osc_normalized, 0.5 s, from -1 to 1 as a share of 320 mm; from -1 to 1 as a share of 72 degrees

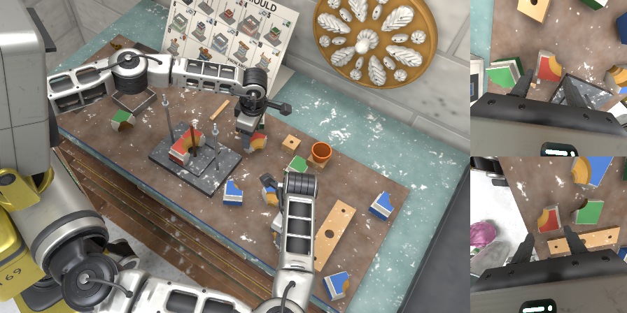R 447 -283 947, 0 0 -100, 96 29 0, 59. L 567 -3 924, 0 0 -100, -88 -47 0, 59. Base. Camera 96 -516 1893, 34 42 -84, 78 -62 0

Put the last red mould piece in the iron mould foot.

[0.000, 0.000, 0.000, 0.000, 0.000, 0.000, -0.08, -0.001, 0.001, 0.009, 0.000, 0.000, -0.007, 0.42, 0.000, 0.000, 0.000]
